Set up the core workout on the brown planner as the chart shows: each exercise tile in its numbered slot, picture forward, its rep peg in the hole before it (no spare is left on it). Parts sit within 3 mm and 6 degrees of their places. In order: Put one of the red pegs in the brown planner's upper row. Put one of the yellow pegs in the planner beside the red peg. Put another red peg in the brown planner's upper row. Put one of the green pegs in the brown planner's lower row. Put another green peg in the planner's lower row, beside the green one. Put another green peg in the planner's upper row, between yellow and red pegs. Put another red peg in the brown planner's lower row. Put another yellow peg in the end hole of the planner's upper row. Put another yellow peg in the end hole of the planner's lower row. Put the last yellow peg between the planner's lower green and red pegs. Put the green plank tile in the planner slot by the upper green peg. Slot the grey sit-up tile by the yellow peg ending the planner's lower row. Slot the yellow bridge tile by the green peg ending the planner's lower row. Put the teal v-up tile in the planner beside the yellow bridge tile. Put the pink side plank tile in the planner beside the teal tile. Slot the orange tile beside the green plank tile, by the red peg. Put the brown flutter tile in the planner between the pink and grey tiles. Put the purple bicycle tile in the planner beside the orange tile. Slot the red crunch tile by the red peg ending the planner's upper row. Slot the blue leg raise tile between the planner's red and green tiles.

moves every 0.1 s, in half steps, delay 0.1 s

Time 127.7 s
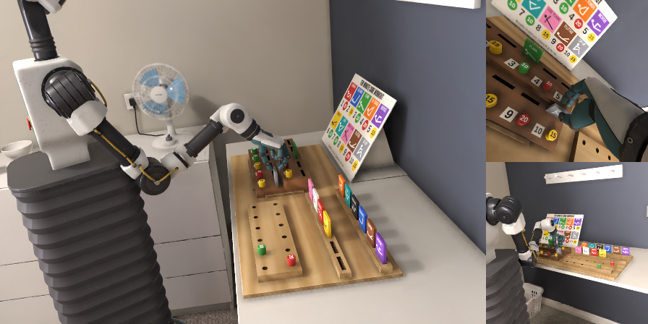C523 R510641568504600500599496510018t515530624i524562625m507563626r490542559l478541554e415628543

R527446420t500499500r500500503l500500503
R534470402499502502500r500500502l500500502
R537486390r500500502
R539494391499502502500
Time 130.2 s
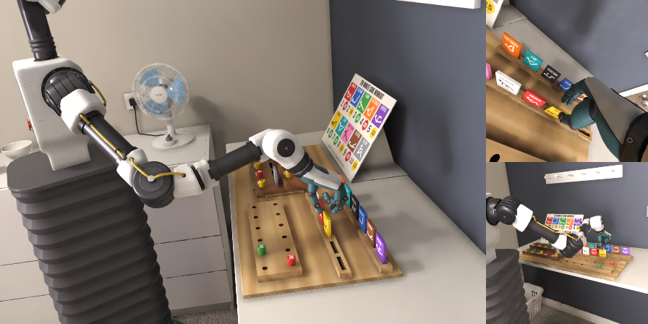C523 R538643492500600500600500507020t515529624i524564625m507564626r490540566l479539560e435606481

R498524501t500505500i500495500m500494500
R498510501t500505500i500495500m500494499
Rt500504500i500495500m500494500
Rt500505500i500495500m500494500
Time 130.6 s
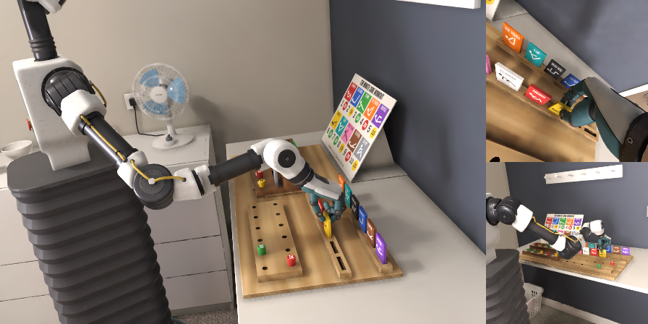C523 R538648492500600500600500507007t515535625i524557626m507556626r490540566l479539560e434608483

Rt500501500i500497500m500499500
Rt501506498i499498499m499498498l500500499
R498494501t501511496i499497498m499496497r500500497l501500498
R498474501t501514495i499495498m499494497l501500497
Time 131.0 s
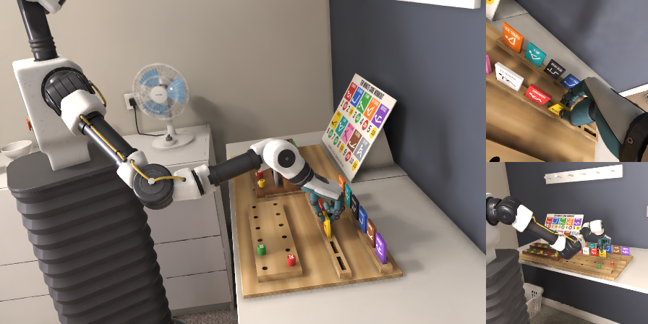C523 R538648492500600500600500507005t515535625i524555626m506555626r490540566l478539559e434608483

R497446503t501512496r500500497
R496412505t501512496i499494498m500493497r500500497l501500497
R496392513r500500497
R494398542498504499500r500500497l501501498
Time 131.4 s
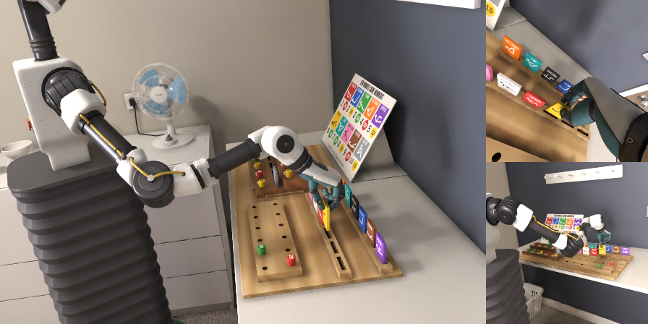C523 R538637492501600500600499507004t515537624i524556626m507555626r490540562l479539556e435606480

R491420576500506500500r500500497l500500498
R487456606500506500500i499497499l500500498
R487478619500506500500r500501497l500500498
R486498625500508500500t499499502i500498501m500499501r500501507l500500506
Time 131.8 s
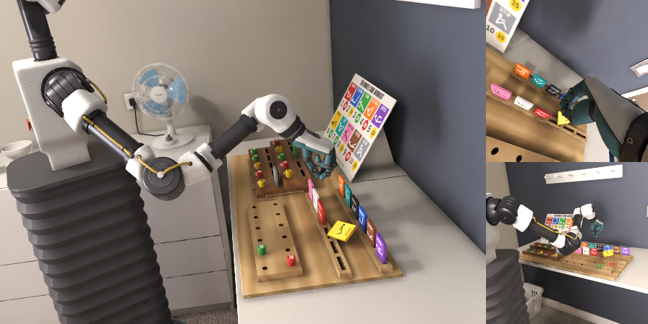C523 R537623508501600500600499503000t516543622i523552624m507551624r490539559l479539553e439606488

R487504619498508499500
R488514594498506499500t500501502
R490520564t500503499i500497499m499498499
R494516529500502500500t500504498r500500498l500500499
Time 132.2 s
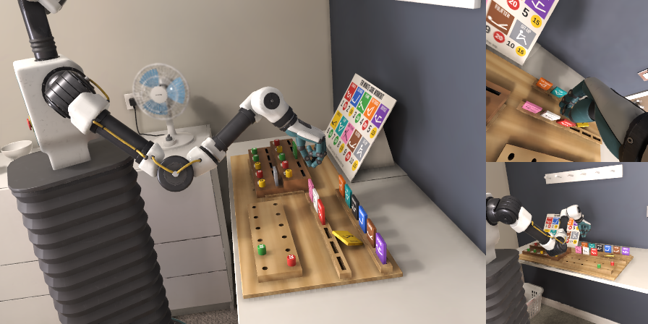C523 R535625529501600499600499498000t515541625i524551626m507551626r490540566l479539559e441614511

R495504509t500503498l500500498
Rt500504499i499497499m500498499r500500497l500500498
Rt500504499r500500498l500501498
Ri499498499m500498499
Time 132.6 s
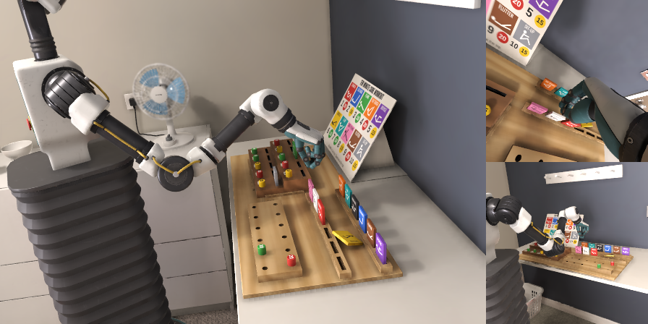C523 R534627532501600499600499497000t515542624i524550625m506551625r490540563l479539557e440615515

Rt500501500i500504501m500497498r499501499
Rt499485503i500520504m499490487
Rt500474504i497538503m499487470r500500501
Rt498454499i494543499m500493457r500500502l500500501
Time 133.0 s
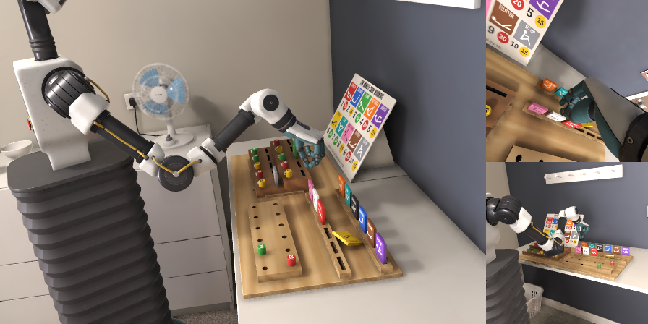C523 R534627532501600499600499497004t515535626i524563628m505544617r490541562l478540556e440615515

Rt501464497i494530496m501502466l501499503
Rt501476496i495520495r500500502
Rt501487497i496510497r500500502
Rt500492498m500502497l500500501
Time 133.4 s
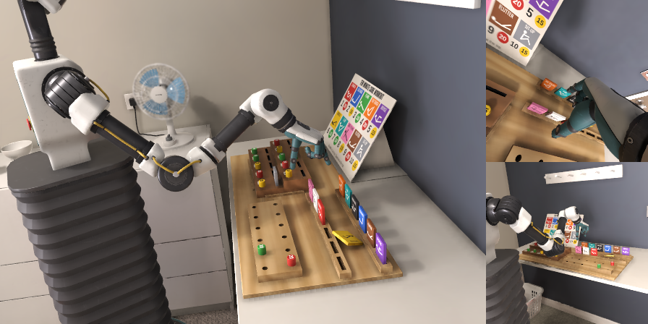C523 R534627532501600499600499497063t515494625i517601626m506542577r490541565l479539559e440615515

Rr500499501
R498496501500502500500t500507501i499492501
R500498506502508499500t500510501i500491501
R503502511505514497500t500504501i500495501
